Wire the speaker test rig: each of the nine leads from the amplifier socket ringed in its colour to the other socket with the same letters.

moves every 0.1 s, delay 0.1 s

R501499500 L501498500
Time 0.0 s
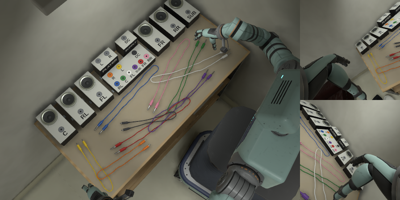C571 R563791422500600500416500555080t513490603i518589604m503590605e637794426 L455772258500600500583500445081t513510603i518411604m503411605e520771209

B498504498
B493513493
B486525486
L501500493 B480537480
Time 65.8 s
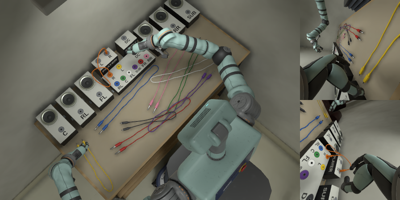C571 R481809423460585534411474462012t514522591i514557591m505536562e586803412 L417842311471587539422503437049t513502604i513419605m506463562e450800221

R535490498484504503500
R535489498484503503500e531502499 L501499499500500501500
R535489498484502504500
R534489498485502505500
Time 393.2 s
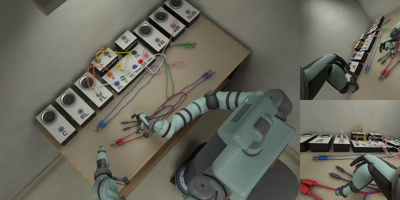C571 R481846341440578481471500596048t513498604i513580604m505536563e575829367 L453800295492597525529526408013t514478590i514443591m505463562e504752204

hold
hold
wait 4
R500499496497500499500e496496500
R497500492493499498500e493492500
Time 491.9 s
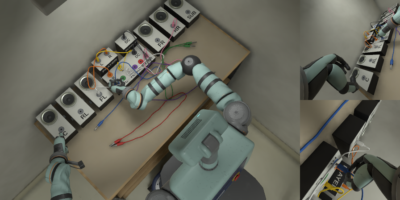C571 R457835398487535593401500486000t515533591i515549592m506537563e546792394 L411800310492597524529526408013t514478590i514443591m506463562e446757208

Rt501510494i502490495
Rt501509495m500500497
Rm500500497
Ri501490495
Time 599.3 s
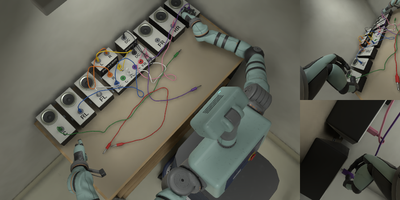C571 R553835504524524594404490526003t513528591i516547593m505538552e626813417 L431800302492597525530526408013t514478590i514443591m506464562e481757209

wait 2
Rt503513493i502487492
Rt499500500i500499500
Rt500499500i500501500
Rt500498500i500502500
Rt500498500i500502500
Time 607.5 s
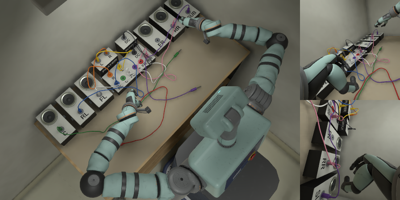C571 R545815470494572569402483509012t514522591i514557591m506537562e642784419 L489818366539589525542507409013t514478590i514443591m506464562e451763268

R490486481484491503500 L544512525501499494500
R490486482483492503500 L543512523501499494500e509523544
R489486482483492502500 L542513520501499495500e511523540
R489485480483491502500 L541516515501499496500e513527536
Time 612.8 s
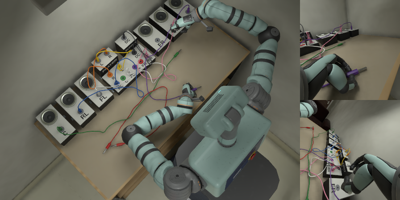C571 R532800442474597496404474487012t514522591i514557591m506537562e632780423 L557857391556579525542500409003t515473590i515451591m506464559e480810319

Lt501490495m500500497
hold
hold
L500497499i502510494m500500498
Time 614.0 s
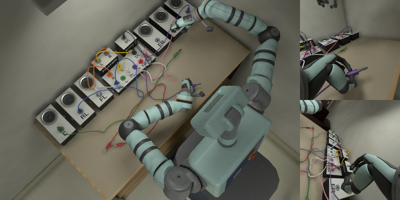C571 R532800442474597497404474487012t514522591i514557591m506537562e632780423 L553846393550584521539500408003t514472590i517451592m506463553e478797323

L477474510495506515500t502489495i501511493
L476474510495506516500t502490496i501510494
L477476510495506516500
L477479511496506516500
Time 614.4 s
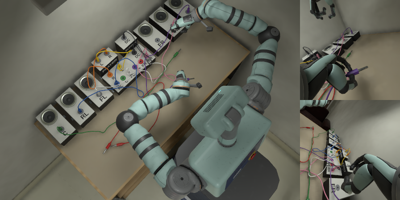C571 R532800442474597496404474487012t514522591i514557591m506537562e632780423 L542836397531594510530500405003t515472590i518451592m506463553e478777326

L477482511496506516500t501490495
L477487510496506517500t502488494i498511493
L477491509497506517500t502486492i498513491
L477492509497506517500t503484490i500515489
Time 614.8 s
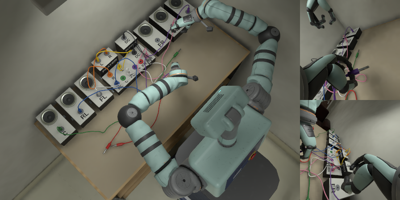C571 R532800442474597497404474487012t514522591i514557591m506537562e632780423 L531829402508600502521500402003t515473591i519451592m506463553e481766327

L478493510497506516500t503482489i503517488
L478493510498507516500t503479487i504518487
L477493509499507517500t503478485i505519485e508493504
L477493509499506517500
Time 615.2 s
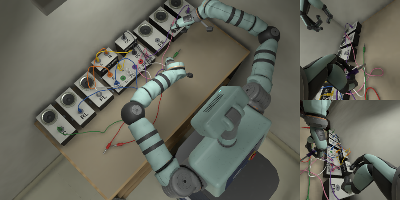C571 R532800442474597497404474487012t514522591i514557591m506537562e632780423 L520826407483599498511499401003t515473591i515451592m506463553e484762329

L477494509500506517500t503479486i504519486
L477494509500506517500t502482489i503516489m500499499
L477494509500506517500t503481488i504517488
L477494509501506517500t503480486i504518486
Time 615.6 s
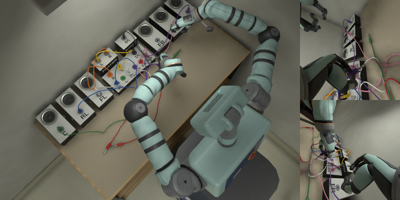C571 R532800442474597497404474487012t514522591i514557591m506537562e632780423 L509824412458591499502500400003t515473591i516451592m506462553e487760330

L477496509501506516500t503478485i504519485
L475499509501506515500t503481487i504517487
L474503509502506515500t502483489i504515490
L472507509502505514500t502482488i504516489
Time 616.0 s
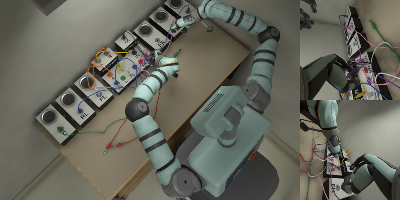C571 R532800442474597497404474487012t514522591i514557591m506537562e632780423 L497822417437578505492500400004t516473591i515451591m506462552e488761331

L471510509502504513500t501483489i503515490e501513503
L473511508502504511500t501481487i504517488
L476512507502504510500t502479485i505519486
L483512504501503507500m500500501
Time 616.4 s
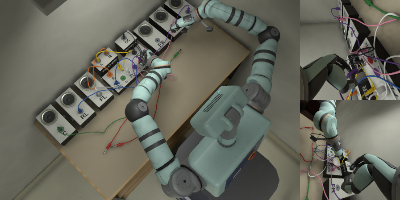C571 R532800442474597497404474487012t514522591i514557591m506537562e632780423 L484827422424564511485500401004t516473591i516451592m506462552e487766332

L490510502501502504500
L495506500501501502500t501481487i504517488
L499503499t501485490i503514491m500500499
Lt500489493i502510494
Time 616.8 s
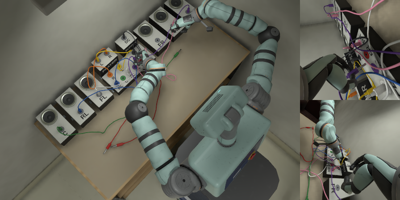C571 R532800442474597497404474487012t514522591i514557591m506537562e632780423 L479831424420558514482500402004t516472591i515451591m506462553e487771332

L500499498t500490494i502509495
hold
Lm500500501
hold
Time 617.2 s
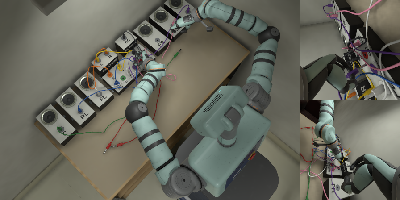C571 R532800442474597497404474487012t514522591i514557591m506537562e632780423 L479832424420558514482500402004t516473590i516451592m506462552e487771332

hold
hold
L500498498500500501500
L501499498501500504500
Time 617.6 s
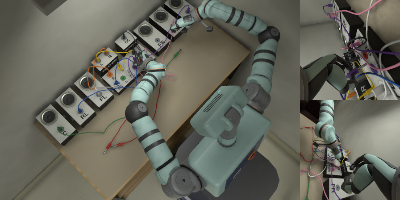C571 R532800442474597496404474487012t514522591i514557591m506537562e632780423 L479832424420558514482500402004t515473590i516451592m506462553e487771332

L502500498502500508500
L502501498502500512500
L503501498503500514500
L503501497503500512500
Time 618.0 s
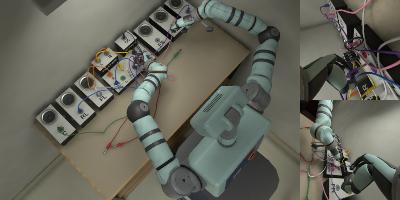C571 R532800442474597497404474487012t514522591i514557591m506537562e632780423 L479833424414548515482500402004t515473590i516451592m506462553e489773333

L501501495502500510500
L499500493501500506500e503502501
L499499491
L499499492
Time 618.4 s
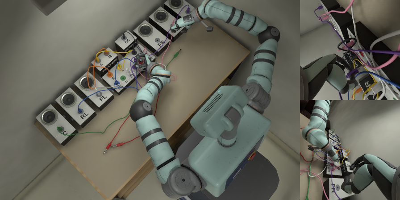C571 R532800442474597496404474487012t514522591i514557591m506537562e632780423 L479833422408534517482500402004t515473590i516451592m506462553e491776335

L499499494
hold
hold
L500498498
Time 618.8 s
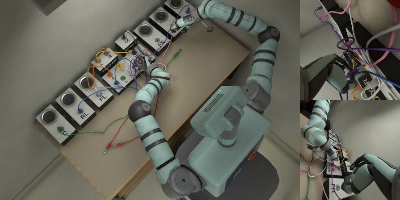C571 R532800442474597496404474487012t514522591i514557591m506537562e632780423 L479833420408534517482500402004t515473590i516451592m506462553e490775334

hold
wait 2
L500499498502500502500
L501499497504500504500
L501500497504500504500
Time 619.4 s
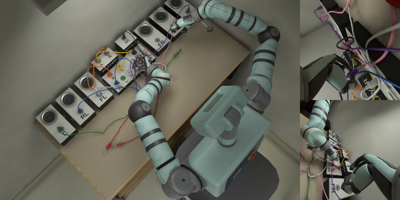C571 R532800442474597497404474487012t514522591i514557591m506537562e632780423 L479833420407532517482502402004t515473590i516451592m506462553e490775334

L501502498503500503500
L501503498
L500502498
L500500498
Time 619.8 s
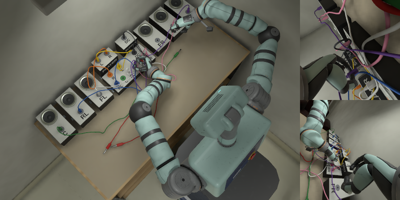C571 R532800442474597496404474487012t514522591i514557591m506537562e632780423 L479835420406528518482504402004t515473590i516451592m506462553e490778334

hold
hold
hold
hold
L499501500
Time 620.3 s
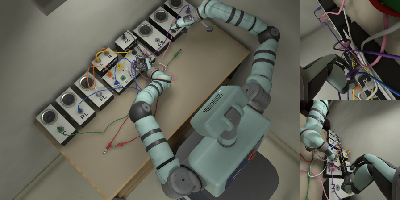C571 R532800442474597497404474487012t514522591i514557591m506537562e632780423 L479835420406528518482504402004t515473590i516451592m506462553e490778334

L499503501
L499505500
L499506500
L500507499
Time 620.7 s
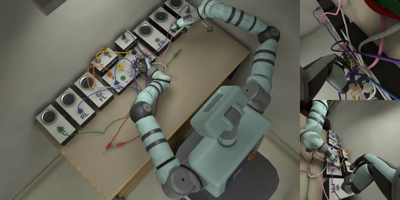C571 R532800442474597497404474487012t514522591i514557591m506537562e632780423 L479837421406528518482504402004t515473590i516451592m506462553e491780334

L500507498t502488495i502512492
L500504499t502486493i502514490
Lt503484492i503516489
Lt503481489i504518487
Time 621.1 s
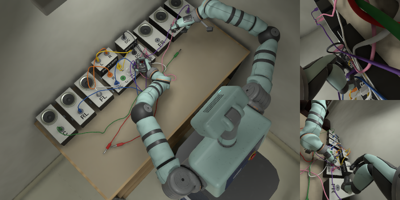C571 R532800442474597497404474487012t514522591i514557591m506537562e632780423 L478839421406528518482504402004t513473590i515451592m506462553e492782335

Lt504479487i505520485
Lt504478486i504521484
Li505521484
hold
hold
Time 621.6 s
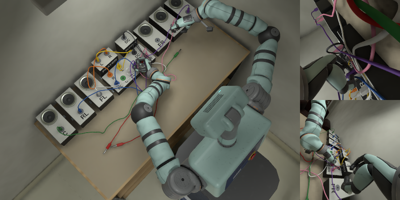C571 R532800442474597497404474487012t514522591i514557591m506537562e632780423 L478839421406528518482504402004t513472590i515452592m506462553e492782335

L500498499t505477486
Lt504483490i504516488m500501502
Lt502494497i501504496m500500505
L500497499t501502500i499495499m500502507
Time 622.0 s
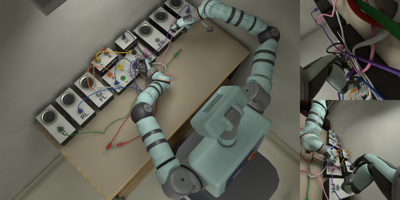C571 R532800442474597497404474487012t514522591i514557591m506537562e632780423 L478839421406528518482504402003t513472590i515452592m506462554e492782335

L500495498t501504500i499493499m500500506
L500493498t501504500i499493500e502495501
L499490498m499500503
L499487497i500499500
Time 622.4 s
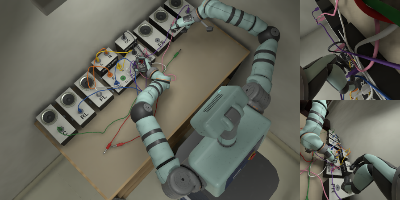C571 R532800442474597497404474487012t514522591i514557591m506537562e632780423 L478838421406528519482504402010t514476590i514445591m506463560e491781335

L499489497i500501500m500501502
L498492498
L499495498t500499500
hold
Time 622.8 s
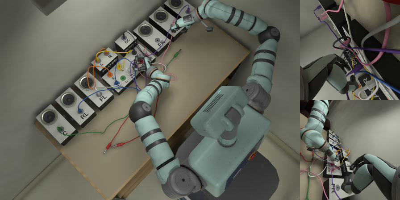C571 R532800442474597497404474487012t514522591i514557591m506537562e632780423 L478834420406528518482504402010t515476590i514445592m505464562e490778334

hold
Lt500498500i500503500
Lt500496500i501505500
hold
Li501505500
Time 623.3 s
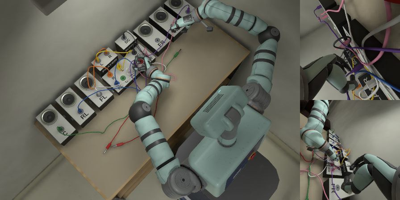C571 R532800442474597497404474487012t514522591i514557591m506537562e632780423 L478834420406528518482504402005t515474590i515448592m506464562e490777334

Lt500498500i500505500
Li500505500
Lt500498500i501505500
Lt500497500i501505499
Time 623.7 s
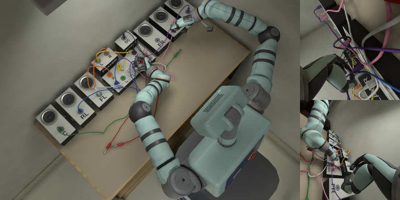C571 R532800442474597496404474487012t514522591i514557591m506537562e632780423 L478834420406528518482504402000t515471590i515453592m506464562e490777334

Lt500496500i500500499
Lt500499499i500503498
Lt500495497i501507496m500500498
Lt501491495i502511494m500500497
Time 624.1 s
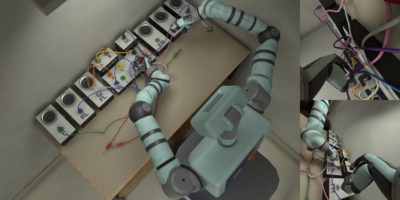C571 R532800442474597497404474487012t514522591i514557591m506537562e632780423 L478834420406528518482504402000t515470590i516454592m506464562e490777334

Lt501490494i502511493
Lt501490495m500500497
Lm500500497
hold
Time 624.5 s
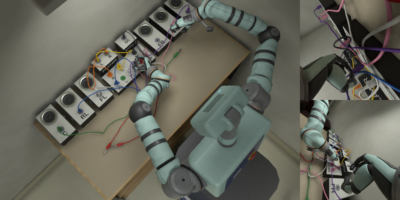C571 R532800442474597496404474487012t514522591i514557591m506537562e632780423 L478834420406528518482504402000t515469590i517456591m506464559e490777334

Li501511494m500500497
Lt501488493i502513492
L501501499t503481487i504519485m500500497
L501503500t503478484i504521482
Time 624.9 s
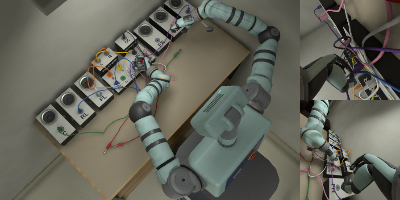C571 R532800442474597497404474487012t514522591i514557591m506537562e632780423 L478834420406528518482504402000t515469590i516456592m506464556e490777334

L500506500i505521482m500499498
L500509500t504478484
L500511499t505478484m500499499
L499510499
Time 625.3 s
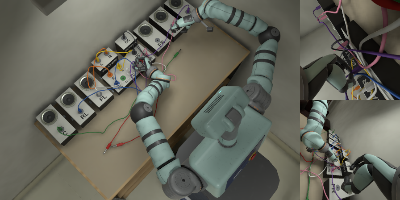C571 R532800442474597497404474487012t514522591i514557591m506537562e631780423 L478836421406528518482504402000t513468590i516456592m506463553e491780334

L499508498
L500508498
hold
hold
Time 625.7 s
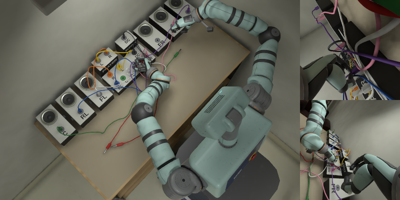C571 R533800442474597497404474487012t514522591i514557591m506537562e631780423 L478838421406527518482505402000t512468590i516456592m506462553e492782335

hold
L500505499t506480486i505519484
R499499500 L500503499500500500500t504491495i502508493m500501504
L500500499t502504500i499493499m500501508
L500498498t502510502i498487500m500500506
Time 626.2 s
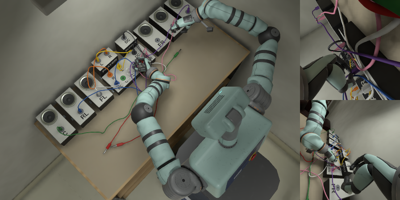C571 R532800442474597497404474487012t514522591i514557591m506537562e631780423 L478838421406527519482505402000t512468590i516456592m506463554e491782335

Lt502511502i498486500m500500503
Lt502511502m500500502
R501497497500500500500 L501496498t501503499i500497500m499500503
Lt500500499
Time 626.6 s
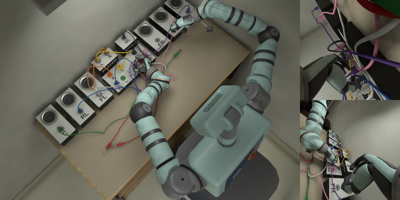C571 R532800443474597496404474487012t514522591i514557591m506537562e632780423 L478838421406528519482505402013t514479592i514443591m506463560e491781334

hold
hold
L499497499t500499500
L500495499
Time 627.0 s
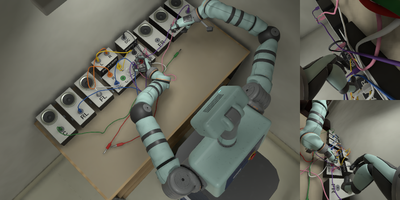C571 R532800442474597496404474487012t514522591i514557591m506537562e632780423 L478837421406527519482505402013t514479591i515443591m505463562e491781334

L504493498e504496502
L507491496
L513489495
L518487495500499499500
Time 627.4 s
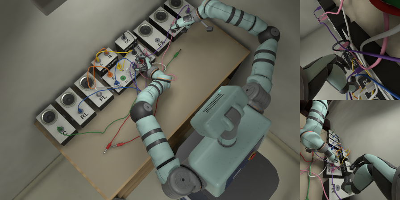C571 R532800442474597496404474487012t514522591i514557591m506537562e632780423 L479835420406527519482505402013t515478591i515443591m505463562e491779335

R500499499 L520488496499498496500
L520489497499496493500
L519489498499494489500
L518490500498493486500
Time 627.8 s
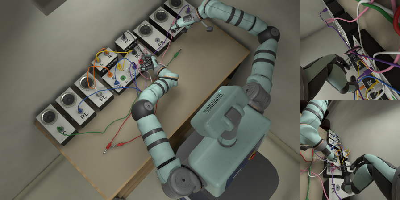C571 R532800442474597496404474487012t514522591i514557591m506537562e632780423 L488831419407533515486505401013t515478591i515443591m505463562e493776335

L517491500498493484500e509494504
L517491500499493484500
L517490500500492484500
L516491499500492484500
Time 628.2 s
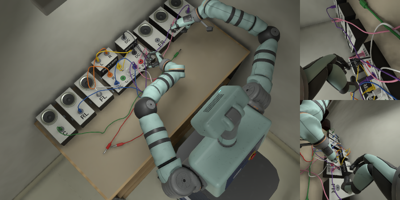C571 R532800442474597496404474487012t514522591i514557591m506537562e632780423 L496828420416554504498504400013t515478591i515443591m505463562e496773337

L516491499500492484500
L516491500501492484500
L515493500502492484500
L514495500502492484500
